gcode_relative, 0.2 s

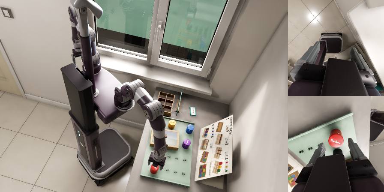R 28 -565 94, 0 0 -100, -47 88 0, 72. L 102 432 197, 0 0 -100, 98 -20 0, 94. Base. Camera -528 -895 1544, 46 43 -77, 76 -65 9

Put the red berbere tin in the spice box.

T1 G91 G1 X-1.3 Y-0.5 Z-16.6
